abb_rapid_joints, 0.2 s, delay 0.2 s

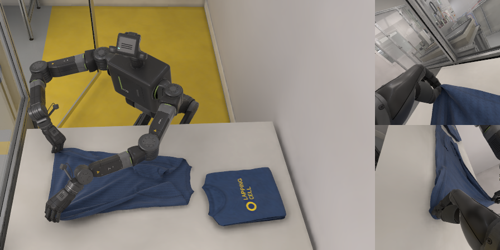R joints 87 45 -76 95 101 -68 -52, 524 -139 816, 15 -6 -99, -8 99 -7, 0, tips 13 52 123, 21 47 125, 2 47 125, -13 47 122, -28 48 109. L joints 97 19 -85 48 52 -36 39, 826 149 894, 41 -5 -91, -90 11 -41, 0, tips 14 -45 121, 17 -59 126, 4 -56 125, -12 -50 122, -27 -53 109. Torso joints 172. Base. Camera 1249 968 2465, -57 -31 -76, -55 83 8
T_ROB_R: MoveAbsJ [87.4,45.2,-75.7,95.2,101.0,-67.8,-52.2], vmax, fine, tool0;
T_ROB_R: g_MoveTo 0.0;
T_ROB_R: Set_thumb [12.7,51.8,122.6];
T_ROB_R: Set_index [21.3,47.1,124.6];
T_ROB_R: Set_middle [2.4,46.5,125.0];
T_ROB_R: Set_ring [-13.0,47.3,121.8];
T_ROB_R: Set_little [-28.0,48.5,109.5];
T_ROB_L: MoveAbsJ [97.4,19.3,-85.4,48.2,51.8,-36.3,38.9], vmax, fine, tool0;
T_ROB_L: g_MoveTo 0.0;
T_ROB_L: Set_thumb [14.3,-45.1,120.9];
T_ROB_L: Set_index [17.0,-58.5,125.8];
T_ROB_L: Set_middle [3.9,-55.6,124.6];
T_ROB_L: Set_ring [-12.3,-50.4,121.8];
T_ROB_L: Set_little [-27.1,-52.6,109.5];
Set_torso [172.4];
Set_base [0.0,0.0,0.0];

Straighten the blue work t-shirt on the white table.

T_ROB_R: MoveAbsJ [87.3,45.3,-75.8,95.2,100.9,-67.8,-52.2], vmax, fine, tool0;
T_ROB_R: g_MoveTo 0.4;
T_ROB_R: Set_thumb [19.0,79.2,106.6];
T_ROB_R: Set_index [18.6,29.0,114.9];
T_ROB_R: Set_middle [5.3,37.2,119.7];
T_ROB_R: Set_ring [-13.0,47.9,121.7];
T_ROB_R: Set_little [-27.9,48.4,109.5];
T_ROB_L: MoveAbsJ [98.4,20.6,-88.0,55.7,45.7,-37.9,48.7], vmax, fine, tool0;
T_ROB_L: Set_thumb [18.7,-68.3,108.7];
T_ROB_L: Set_index [19.5,-37.6,116.8];
T_ROB_L: Set_middle [4.3,-48.1,121.3];
T_ROB_L: Set_ring [-12.3,-50.7,121.8];
T_ROB_L: Set_little [-27.1,-52.5,109.5];
Set_torso [171.3];
